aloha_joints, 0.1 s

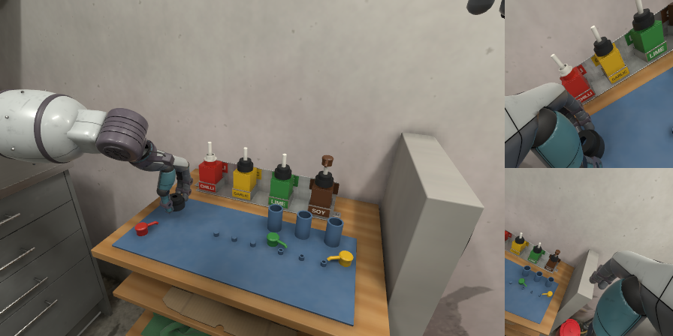R joints 131 70 -52 122 -88 108 -130, 520 -329 509, 0 0 -100, 100 0 0, 119, tips 21 -14 152, 30 130 154, 6 130 155. L joints 107 53 -90 118 45 -77 79, 718 188 63, 1 0 -100, -99 -15 -1, 41, tips 21 -25 153, 30 -87 155, 6 -87 154. Torso joints 450. Camera 255 -270 472, 80 40 -44, 46 -89 2
[1.862, 0.930, -1.571, 2.055, 0.781, -1.343, 1.385, 0.35, 0.021, -0.025, 0.153, 0.030, -0.087, 0.155, 0.006, -0.087, 0.154, 2.279, 1.215, -0.912, 2.127, -1.532, 1.884, -2.267, 1.00, 0.021, -0.014, 0.152, 0.030, 0.130, 0.154, 0.006, 0.130, 0.155, 0.450]

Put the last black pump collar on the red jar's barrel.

[1.930, 0.856, -1.544, 1.979, 0.851, -1.515, 1.520, 0.23, 0.024, -0.052, 0.146, 0.029, -0.069, 0.150, 0.007, -0.080, 0.151, 2.277, 1.216, -0.912, 2.126, -1.533, 1.882, -2.268, 1.00, 0.021, -0.014, 0.152, 0.030, 0.130, 0.154, 0.006, 0.130, 0.155, 0.450]
